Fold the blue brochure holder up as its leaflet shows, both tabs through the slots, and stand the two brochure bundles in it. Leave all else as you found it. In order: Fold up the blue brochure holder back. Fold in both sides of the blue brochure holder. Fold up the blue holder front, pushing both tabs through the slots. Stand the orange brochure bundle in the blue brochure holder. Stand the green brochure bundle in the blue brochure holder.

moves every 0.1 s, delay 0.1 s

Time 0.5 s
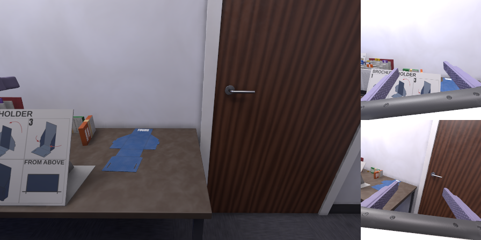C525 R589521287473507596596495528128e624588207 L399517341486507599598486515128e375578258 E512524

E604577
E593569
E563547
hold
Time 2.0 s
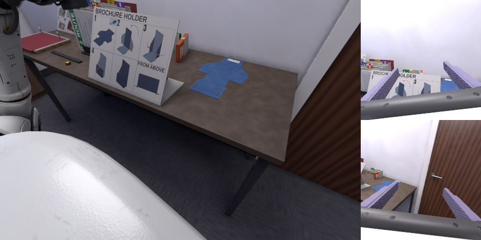C545 R607512242521507597598495479128e600579154 L465508379535507594593486467128e405569317 E540545

R500473500e504472497 L500473500e498471503
R500475500e503474498 L500475500e498474502
R500479500e501479500 L500479500e500479500
R500482500e499482501 L500482500e501482499
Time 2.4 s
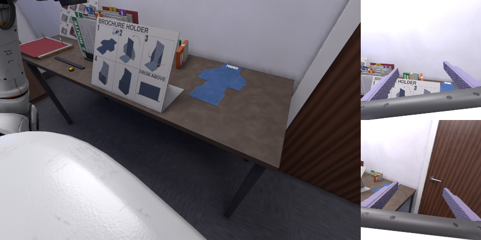C545 R607511242521507597598495479128e601577154 L465507379535507594593486467128e404567317 E540545

R500480500e499481501 L500481500e500481499
R500479500e499480500 L500479500e500480500
R500479500e500479500 L500479500e500479500
R500480500e500480500 L500479500e500480500
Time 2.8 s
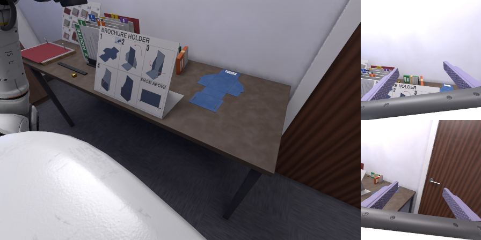C545 R607511242521507597598495479128e601578154 L465507379535507594593486467128e404567317 E540545

R500480500e500480500 L500479500e500480500
R500480500e500480500 L500480500e500480500
R500480500e500480500 L500480500e500480500
R500480500e500480500 L500480500e500480500
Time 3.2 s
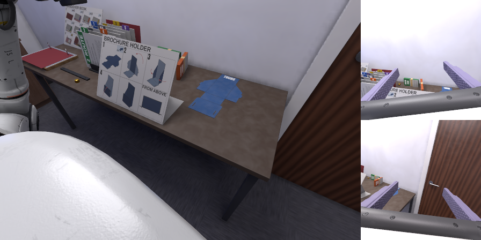C545 R607511242521507597598495479128e601578154 L465507379535507594593486467128e404567317 E540545

R500480500e500480500 L500481500e500481500
R500481500e500481501 L500482500e500482499
R500483500e498484502 L500483500e501484499
R500487500e495489503 L500487500e503489497
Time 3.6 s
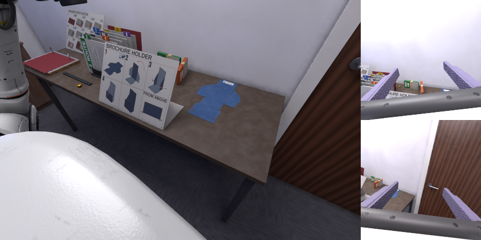C545 R607511242521507597598495479128e601578154 L465507379535507594593486467128e404567317 E540545

R500493500e496494502 L500493500e502494498
hold
hold
hold
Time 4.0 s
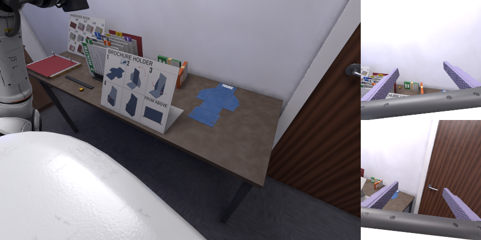C545 R607513242521507597598495479128e600580155 L465509379535507594593486467128e405570316 E540545

hold
L500499500
R499501502500498500500 L501501502500500499500
R497503507499494501500 L501504506499501496500
R495507515497487502500 L504510513497502492500
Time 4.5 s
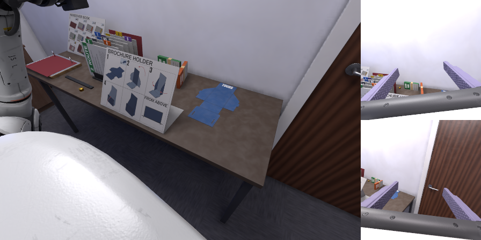C545 R607513242520507598598495480128e600580155 L465509379535507594593485467128e405570316 E540545

R491512525496480502500 L508517520495502488500
R486519533494474500500 L513523523491502485500
R482525539492472498500 L519526522486502483500
R479529542491475494500 L526525515481500484500
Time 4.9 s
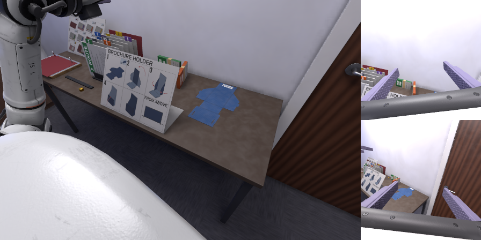C545 R603518252492514599600497509128e602578156 L469515386539509592588467466128e409576315 E540545

R477532542489481490500e521474514 L532522506477497486500
R479530536489487489500 L531517497477495490500e494454523
R484524525491494491500 L525511492481494494500e490448519
R488519518492499492500 L519508490485494496500
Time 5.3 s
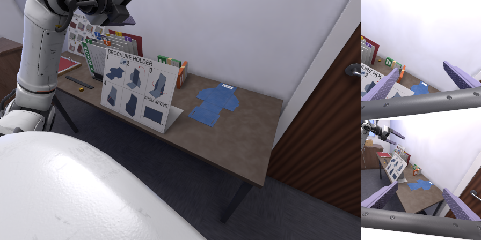C545 R594532270465532588591490539128e611568162 L481525390539529587579441484128e410566323 E540545

R489516516493500492500 L517506489486494497500e507465516
R489516516493501492500 L518506489485494497500e521475520
R489517516492503492500 L520505486485493497500
R488518516491504492500 L523504481485492498500
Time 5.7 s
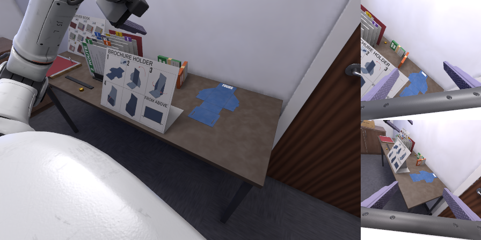C545 R589540278469546583589484542128e615562169 L489528386532546583577436506128e414550331 E540545

R488518516490505492500 L525502479485492499500e543474520
R489516514491505492500 L523501480486492499500e518455510
R489514511492506493500 L519500481487491498500
R490514510492506493500 L517501481487492498500e506452499
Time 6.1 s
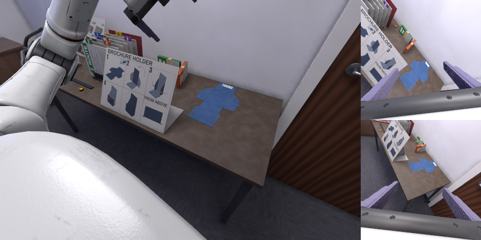C545 R584548284481560578590479539128e618558181 L499530377523563574573439530128e431539339 E540545

R491514511491507493500 L519502481486492499500e507453497
R489515512490508493500 L521500478485490499500e516452495
R488516511489509492500 L524499474484489499500e524454494
R491513508491508493500 L518498478487490499500e520467494
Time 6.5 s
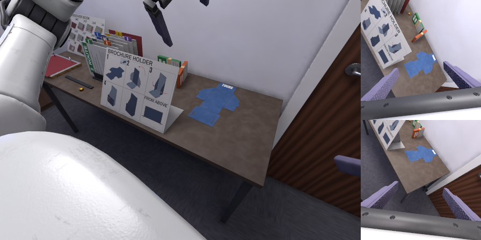C545 R580554289496572570591474532128e619553197 L508530368514577562566447552128e436518338 E540545

R495507505494506496500 L511499486492494500500e513482496
R497504502 L505500493e506492498
hold
L501499500500500499500
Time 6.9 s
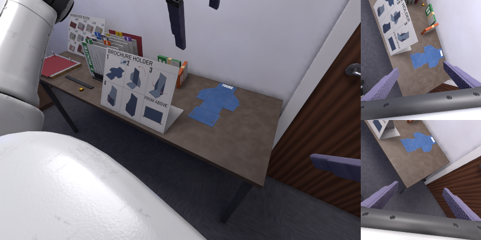C545 R577558292507578562592471526128e618549209 L513530361507585552560455566128e443508336 E540545

hold
hold
B500500504
B501500511
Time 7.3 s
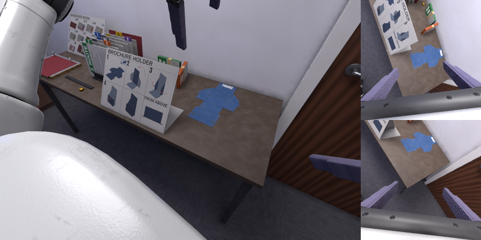C545 R577558292507578562592471527128e618549209 L513529361508585552560454566128e443509337 E540545

B502500520
R500500501500500499500 B503500528
R499500501 L499501500 B504500535
B504500542
